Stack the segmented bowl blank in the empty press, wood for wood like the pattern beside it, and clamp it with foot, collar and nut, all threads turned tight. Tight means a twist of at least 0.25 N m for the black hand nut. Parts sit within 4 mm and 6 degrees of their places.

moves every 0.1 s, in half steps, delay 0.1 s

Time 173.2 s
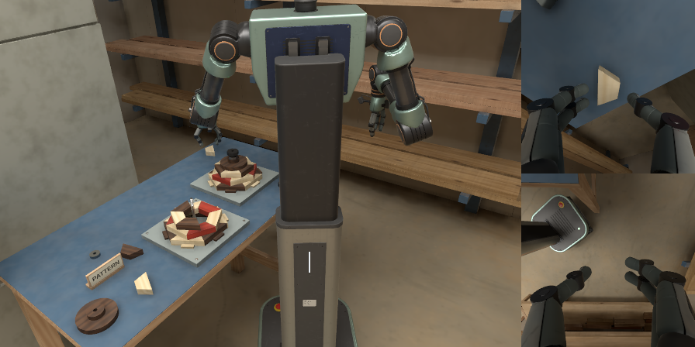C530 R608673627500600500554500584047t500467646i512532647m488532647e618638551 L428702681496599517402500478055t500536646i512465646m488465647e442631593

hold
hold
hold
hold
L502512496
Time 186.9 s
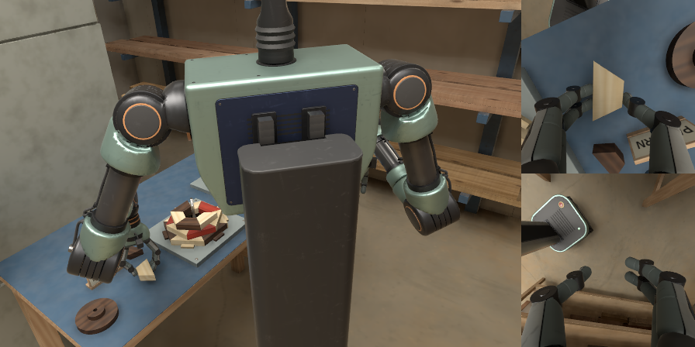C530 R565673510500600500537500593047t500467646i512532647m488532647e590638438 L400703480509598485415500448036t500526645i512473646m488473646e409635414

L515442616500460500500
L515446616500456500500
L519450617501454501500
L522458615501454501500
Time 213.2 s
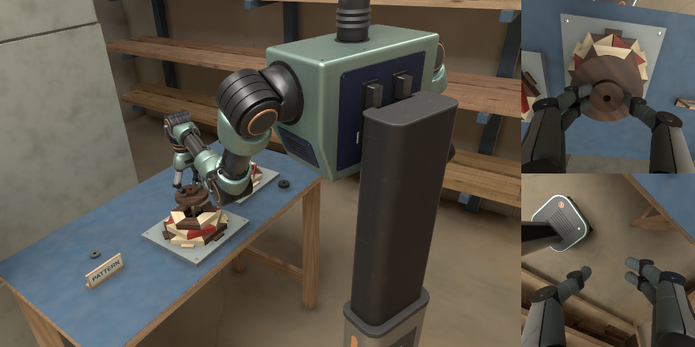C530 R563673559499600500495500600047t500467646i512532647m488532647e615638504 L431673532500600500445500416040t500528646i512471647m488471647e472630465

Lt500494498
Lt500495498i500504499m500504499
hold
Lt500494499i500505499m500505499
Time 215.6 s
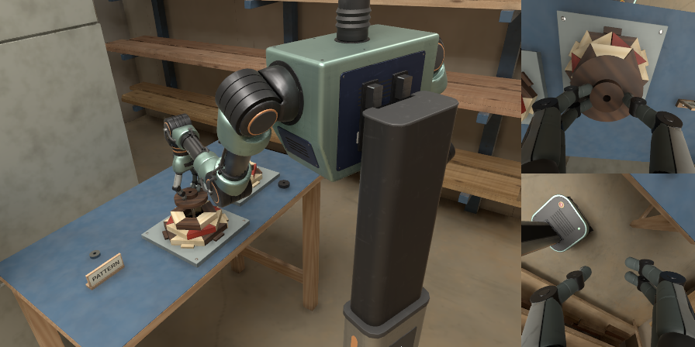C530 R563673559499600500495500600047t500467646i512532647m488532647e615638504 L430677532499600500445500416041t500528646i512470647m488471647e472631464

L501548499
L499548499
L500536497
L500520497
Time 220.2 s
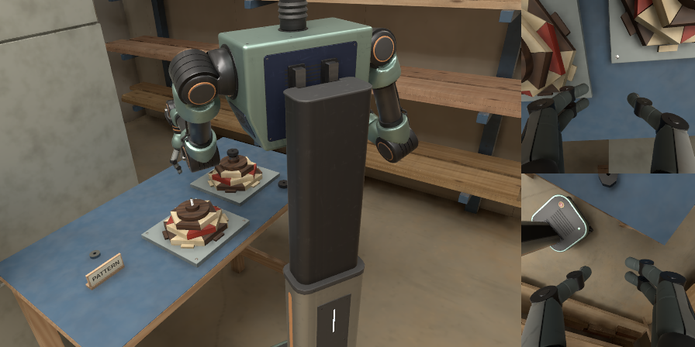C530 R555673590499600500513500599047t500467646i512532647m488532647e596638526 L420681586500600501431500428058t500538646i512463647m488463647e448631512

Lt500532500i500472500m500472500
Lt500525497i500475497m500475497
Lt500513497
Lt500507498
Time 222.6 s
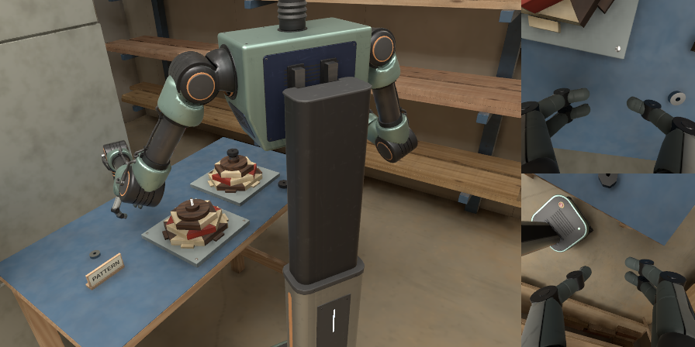C530 R554673590499600500513500599047t500467646i512532647m488532647e596638526 L373699533500600500453500412050t500536636i512469631m488469631e413629464

L442518429500490500500t500496497i500503499m500502499
L443518430500490500500t500498497i500500499m500499500
L444518432500490500500t500499497m500499500
L448516436500492500500i500498500
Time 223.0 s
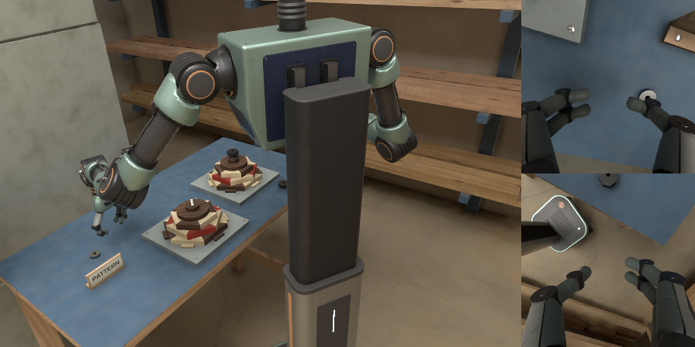C530 R554673590499600500513500599047t500467646i512532647m488532647e596638526 L360704518500600500461500408045t500533632i512470630m488470630e406622457

L458514447
L466512456500496503500
L476508468
L487504479
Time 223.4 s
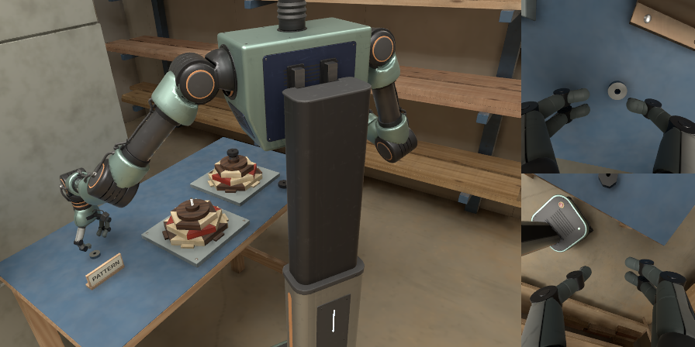C530 R554673590500600500513500599047t500467646i512532647m488532647e596638526 L350707507500600500465500406046t500532630i512469630m488469630e404619455

L495500491500500500500
hold
hold
hold
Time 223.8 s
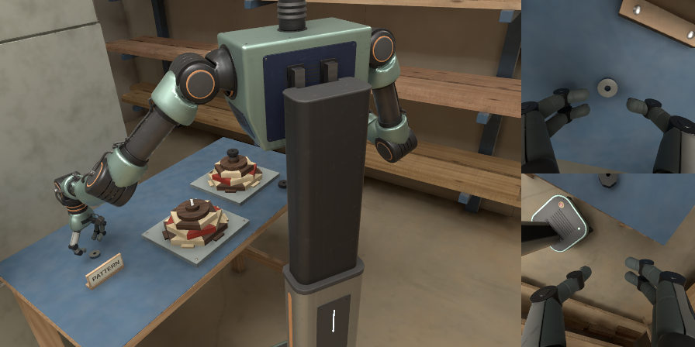C530 R554673590500600500513500599047t500467646i512532647m488532647e596638526 L349708506500600500465500406046t500532630i512469630m488469630e403619455

hold
hold
L506498500
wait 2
L504512499
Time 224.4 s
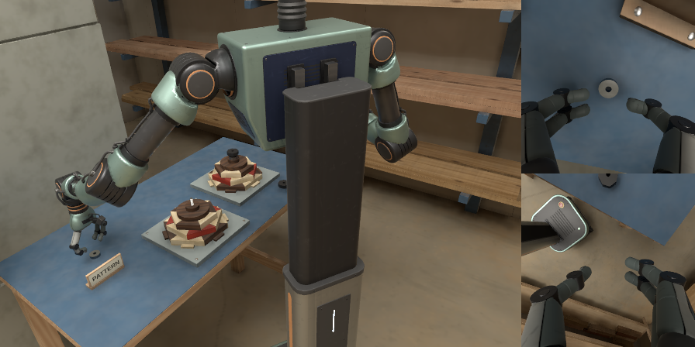C530 R554673590500600500513500599047t500467646i512532647m488532647e596638526 L349708506500600500465500406046t500532630i512469630m488469630e403619455

L506528497
L506540497
L504544499
L504534499
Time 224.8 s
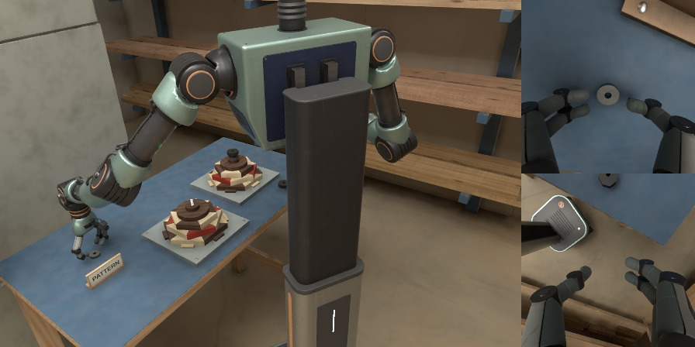C530 R554673589500600500513500599047t500467646i512532647m488532647e596638526 L350715506500600500465500406046t500532630i512469630m488469630e406623461

L503518500
L501506499
hold
Li500500501
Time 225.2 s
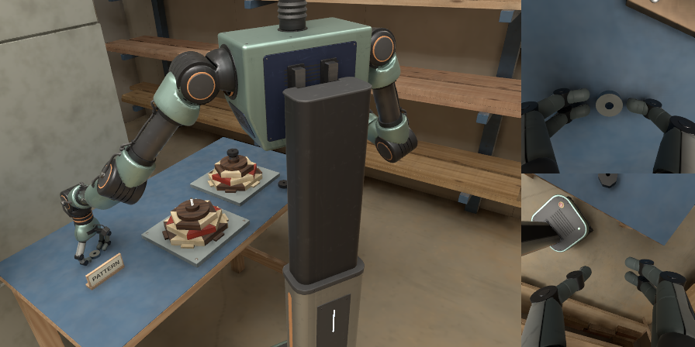C530 R554673590499600500513500599047t500467646i512532647m488532647e596638526 L350718506500600500465500406046t500532629i512469630m488469630e406623463

Lt500494500i500504501m500504501
Lt500493500
Li500505500m500505500
Li500505500m500505500
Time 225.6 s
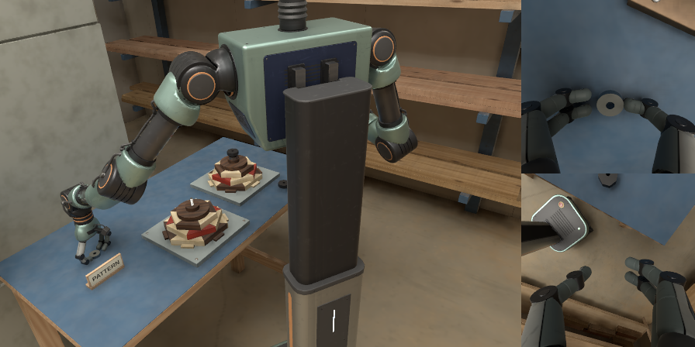C530 R554673590499600500513500599047t500467646i512532647m488532647e596638526 L350718506500600500465500406037t500527629i512472630m488472630e406623463

Lt500498500i500505500m500505500
Lm500505500
L502502496t500498501i500504501m500504501
Lt500498501i500504501m500504501
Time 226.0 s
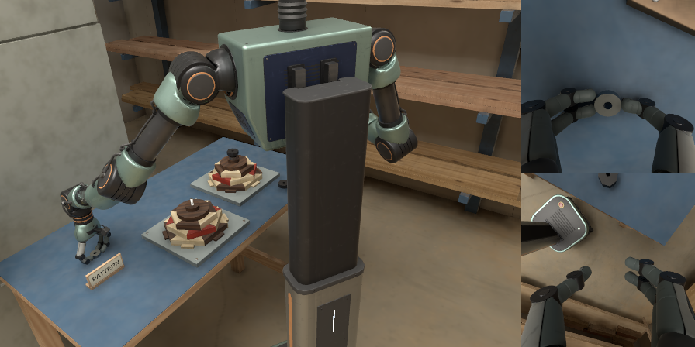C530 R554673589499600500513500599047t500467646i512532647m488532647e596638526 L350718506500600500465500406030t500525629i512477630m488478630e406623463

Lt500497501i500504501m500501501
Lt500502500i500505500m500499500
Lt500502500i500505500
Lt500499499i500501499m500502499
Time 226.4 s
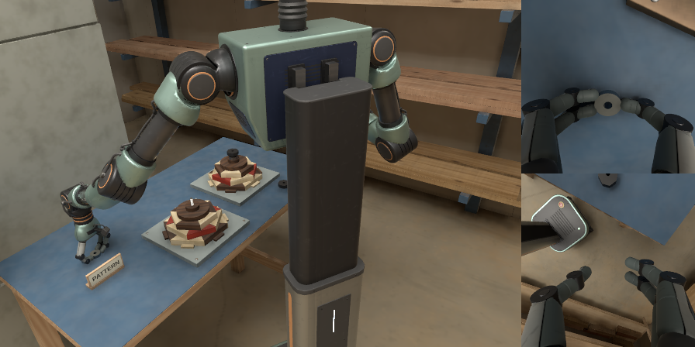C530 R554673590499600500513500599047t500467646i512532647m488532647e596638526 L350718506500600500465500406028t500525629i512481630m488478630e406623463

Lt500495498i500501499m500504499
Lt500492497i500503498m500506498
Lt500493498
Li500505499
hold
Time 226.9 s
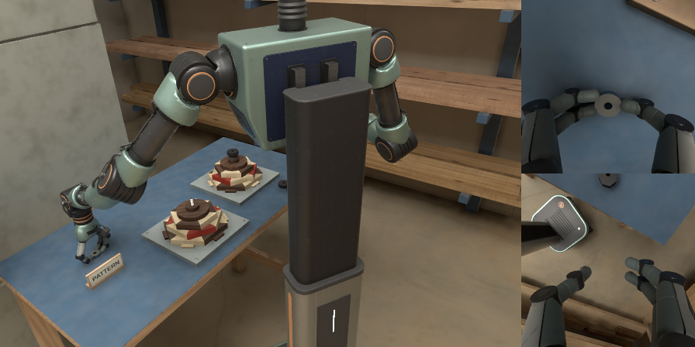C530 R554673590499600500513500599047t500467646i512532647m488532647e596638526 L350718506500600500465500406026t500523629i512481630m488479630e406623463

Lm500506499
hold
L503500497
L506488497
L514472498
L539456508
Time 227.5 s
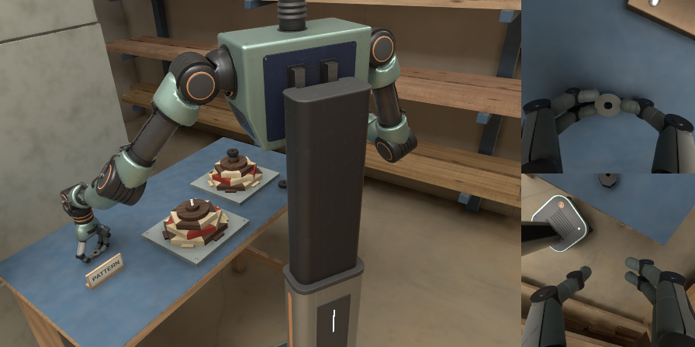C530 R554673590500600500513500599047t500467646i512532647m488532647e596638526 L351716506500600500465500406026t500523629i512481631m488480631e406623459

L570446515
L594442521
L608438527
L614438532499508499500
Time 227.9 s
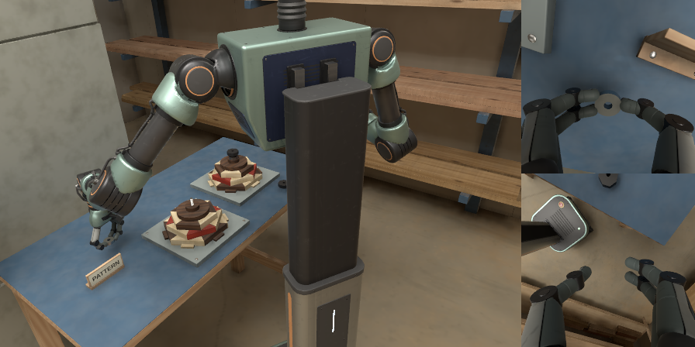C530 R554672589500600500513500599047t500467646i512532647m488532647e596638526 L370704510499600500465500406026t500523629i512481631m488480631e409621445

L611442535500516497500
L610444536500522497500
L611444537499526499500
L610446539500528500500
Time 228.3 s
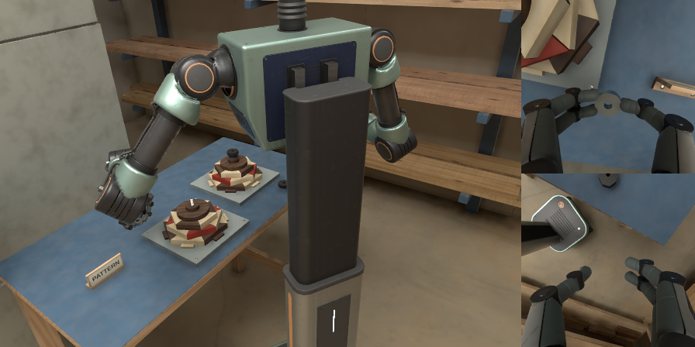C530 R554673590500600500513500599047t500467646i512532647m488532647e595638526 L394692518500600499451499413026t500523629i512481631m488480631e415625442

L611448540501530499500
L610450542501528499500
L610456542499526499500
L598472538499522499500
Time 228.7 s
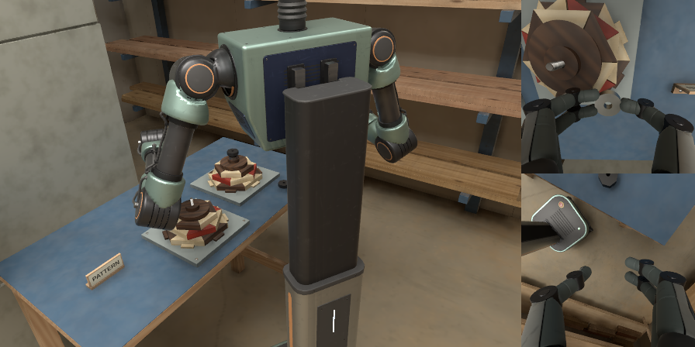C530 R554673589500600500513500599047t500467646i512532647m488532647e596638526 L418681527500600500434500425026t500523629i512481631m488480631e438638452

L585488532500516500500
L561504520500510500500
L535512509
L513512502500502500500
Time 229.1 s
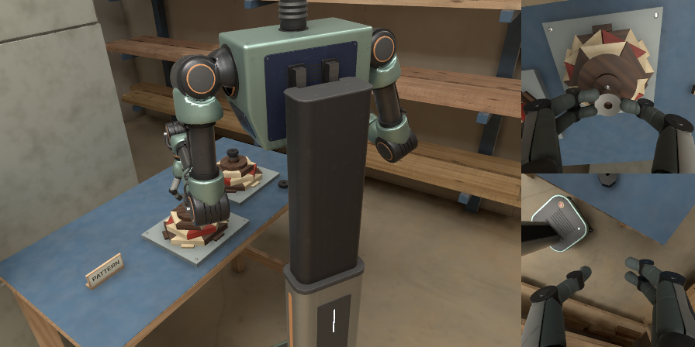C530 R555673590499600500513500599047t500467646i512532647m488532647e596638526 L432681532500600500428500431026t500523629i512481631m488480631e460643461

hold
hold
hold
hold
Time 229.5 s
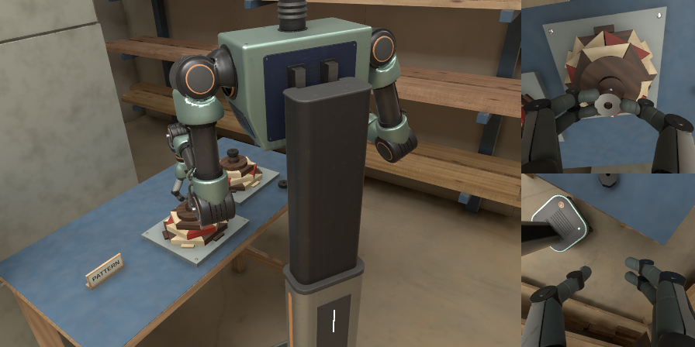C530 R554673590500600500513500599047t500467646i512532647m488532647e596638526 L432682533500600500427500431026t500523629i512481631m488480631e461643461

hold
hold
hold
L497498497
Lt500495499i500505497m500506497
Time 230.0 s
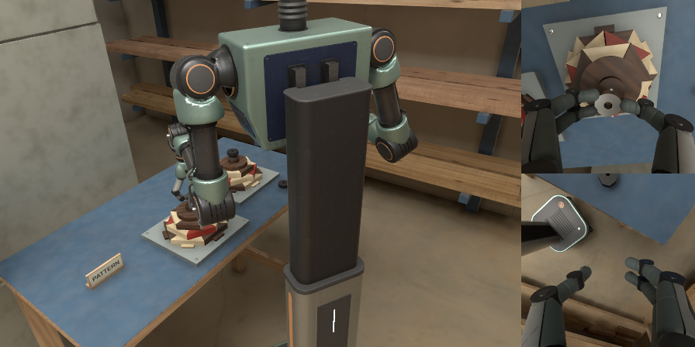C530 R554673590499600500513500599047t500467646i512532647m488532647e596638526 L432682533500600500427500431026t500523629i512481631m488480631e461643461

hold
L500498497
hold
hold
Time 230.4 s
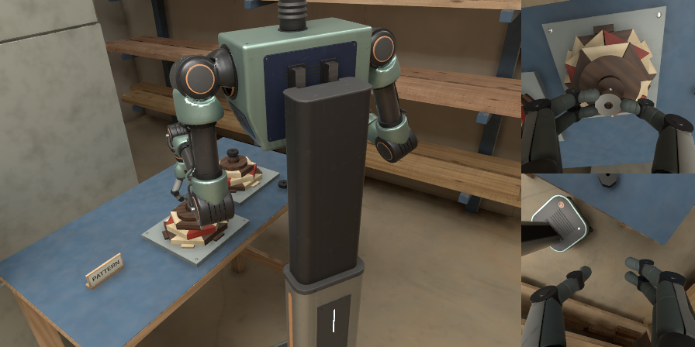C530 R554673590499600500513500599047t500467646i512532647m488532647e596638526 L431682532500600500427500431026t500524630i512481630m488480631e460643461

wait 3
L499502496501500501500
L499504493
L500504494501500501500
L500504497
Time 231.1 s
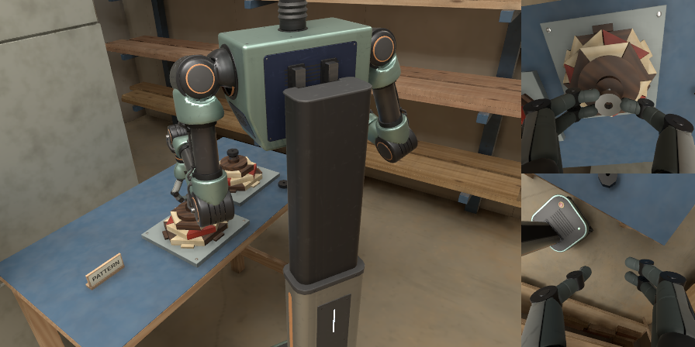C530 R554673590499600500513500599047t500467646i512532647m488532647e596638526 L431683532499600500427500431026t500524630i512481630m488480631e461643460

L500504497
L499504499
L500504500
L501502499
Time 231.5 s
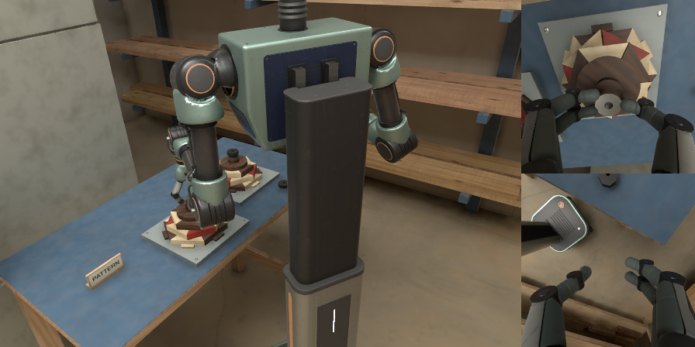C530 R554673590499600500513500599047t500467646i512532647m488532647e596638526 L431684532499600501427500431026t500524630i512481630m488480631e461643460

L500500497
hold
hold
hold
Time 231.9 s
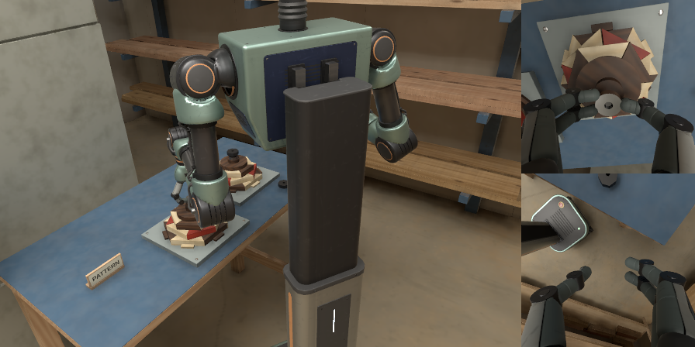C530 R554673590499600500513500599047t500467646i512532647m488532647e596638526 L431685532499600501427500431026t500524630i512481630m488480631e461643459

L501512499
L501526499
L500526497
L500516497
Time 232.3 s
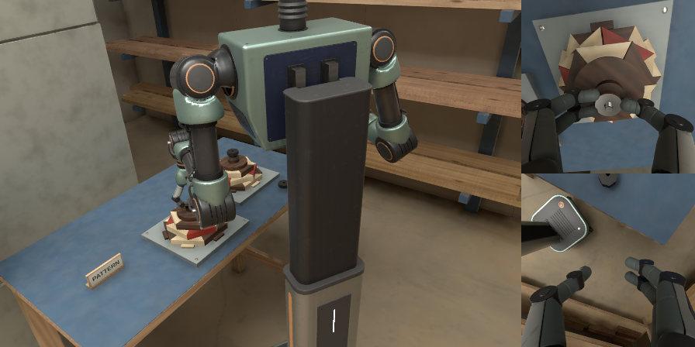C530 R554673590499600500513500599047t500467646i512532647m488532647e596638526 L431689532499600501427500431026t500524630i512481630m488480631e462643459

L500508497
hold
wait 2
Lt500496499i500503499m500504498
Lt500498500i500501500m500502500
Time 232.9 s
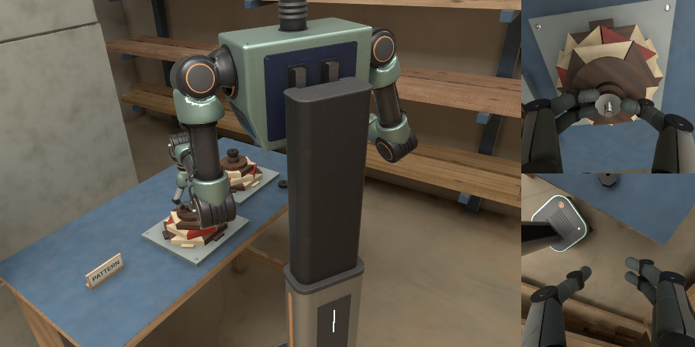C530 R554673590499600500513500599047t500467646i512532647m488532647e596638526 L431690532499600501427500431026t500524629i512481630m488480630e462643459

Lt500501500i500499500m500499500
Lt500502500i500498500m500498500
Lt500504500i500496500m500496500
Lt500505500i500495500m500495500
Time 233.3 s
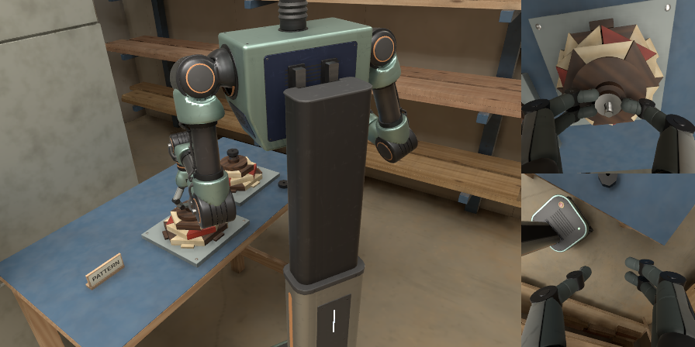C530 R554673590499600500513500599047t500467646i512532647m488532647e595638526 L431690532499600501427500431029t500525629i512480630m488478630e462643459

Lt500507501i500491500m500492500
Lt500507502i500490501m500492501
Li500491501m500493501
Li500497501m500498501
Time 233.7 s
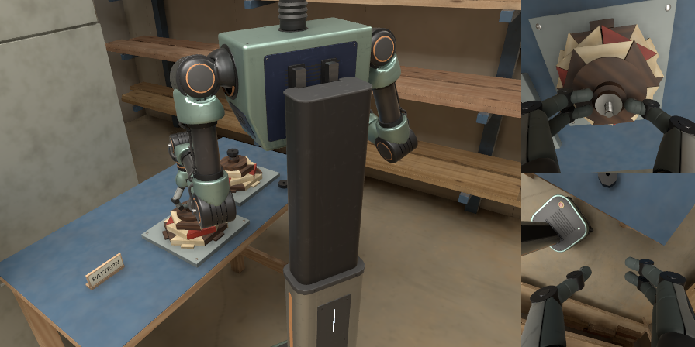C530 R554673590499600500513500599047t500467646i512532647m488532647e596638526 L431690532499600501427500431043t500530629i512470631m488470631e462643459

L499500496i500501500m500501500
L499492496501500499500t500503501
L499480496i500502500
L499464496t500498500
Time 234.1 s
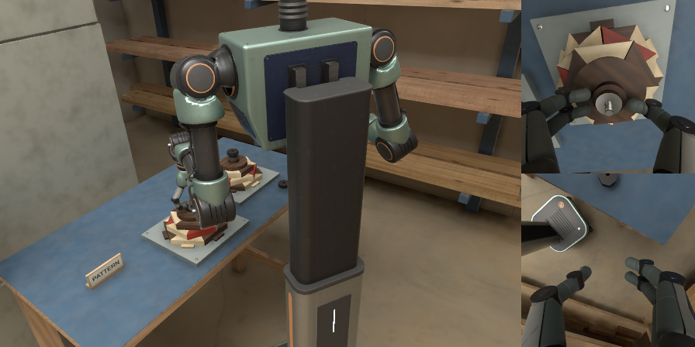C530 R554673590499600500513500599047t500467646i512532647m488532647e596638526 L431688532499600501427500431045t500533630i512471631m488471631e461643459

L500456497t500496499m500501500
L501462499
L501476499
L500488500
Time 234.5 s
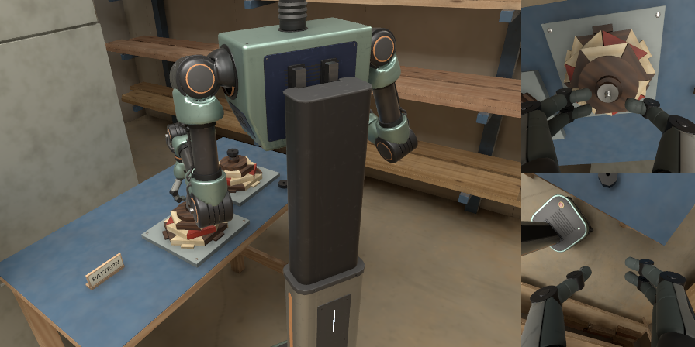C530 R554673590499600500513500599047t500467646i512532647m488532647e596638526 L431680532499600501427500431041t500530629i512472631m488472631e460643460

hold
hold
hold
B500498501
B501493502
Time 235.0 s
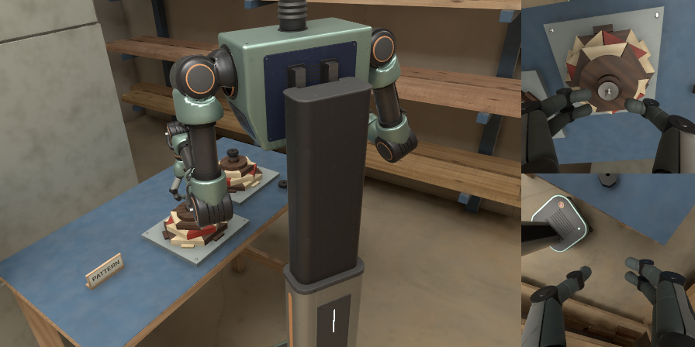C530 R554673590499600500513500599047t500467646i512532647m488532647e596638526 L431680532500600501427501431041t500530629i512472631m488472631e460643460

B501484504
B502475507
L508496500 B503467509
B504460511
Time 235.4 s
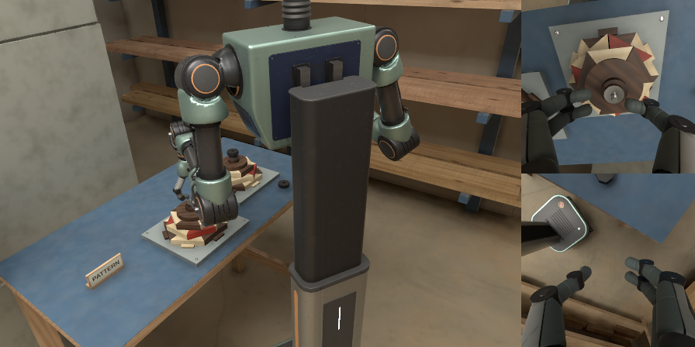C530 R559672593500600500512500599047t500467646i512532647m488532647e604638532 L436680534500600501428501430041t500530629i512472631m488472631e469643464

B504453513
B505448515
B505443516
B506438517
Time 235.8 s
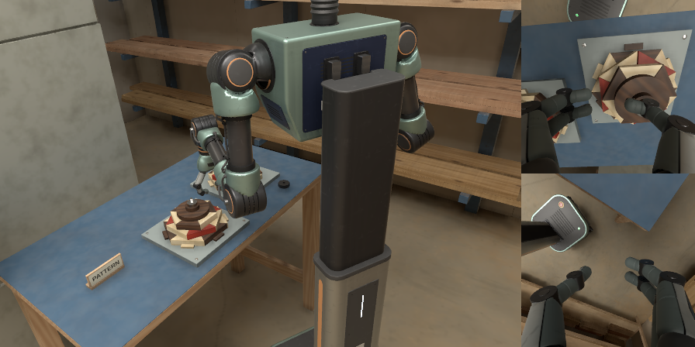C530 R573673606500600500507500600047t500467646i512532647m488532647e621638547 L454680541500600501431501427041t500530629i512472631m488472631e490643472

B506436518
B507432519
B507431520
B507431520
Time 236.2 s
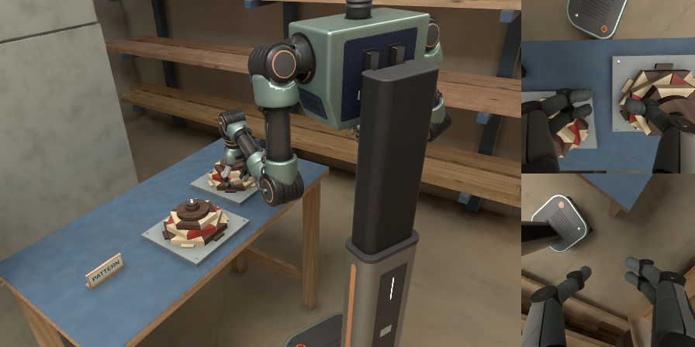C530 R592672623500600500502500600047t500467646i512532647m488532647e643638567 L476680551500600501436501423041t500530629i512472631m488472631e516643485

B506432519
B506432518
B506435518
B506440517
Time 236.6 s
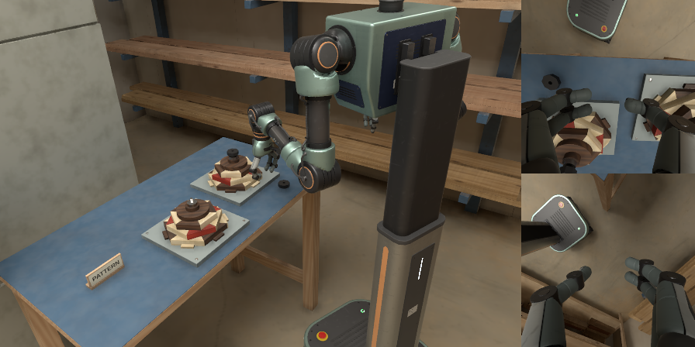C530 R610673642499600500496500600047t500467646i512532647m488532647e664638588 L498680563499600501440500420041t500530629i512472631m488472631e542643499

B505444516
B505449514
B504455513
B503463511
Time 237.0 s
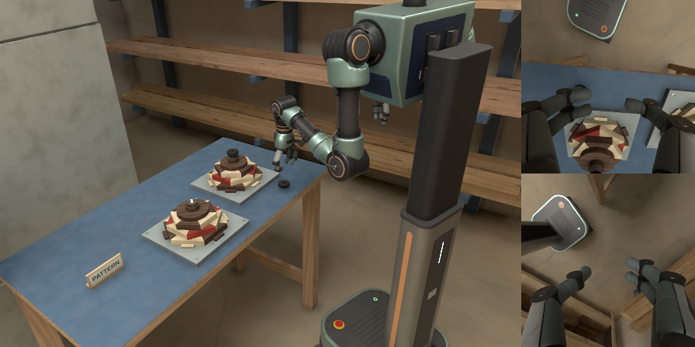C530 R624673658499600500491500600047t500467646i512532647m488532647e678638606 L516680574499600501444500417041t500530629i512472631m488472631e561643511

B503469509
B502477506
B501485504
B500494502
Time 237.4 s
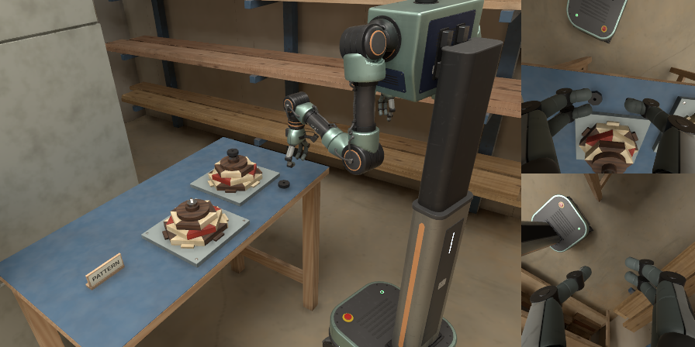C530 R630673666499600500489500599047t500467646i512532647m488532647e685638614 L525680580499600501446500416041t500530629i512472631m488472631e570643517

hold
hold
hold
hold
